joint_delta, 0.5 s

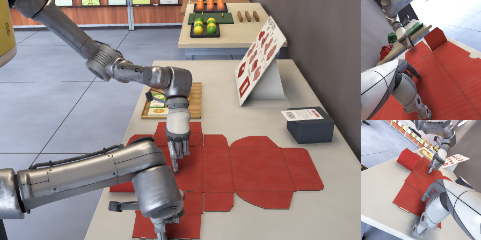R joints 22 43 -26 89 86 -73 -66, 566 -286 6, 0 9 -100, 9 99 9, 28, tips 15 20 122, 17 81 123, 7 47 81, -11 43 71. L joints 33 22 -44 94 60 -67 -35, 572 10 17, 1 -1 -100, -9 100 -1, 63, tips 10 5 134, 16 -102 136, 7 -47 79, -11 -43 70. Torso joints 810. Base. Camera 653 -1010 627, -6 90 -43, 100 5 -3

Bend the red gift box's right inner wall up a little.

R503489491505487507514501t500500500i499499501r500500500 L496496498479506511483501t500499501i500496499m500500500r500499499 T499
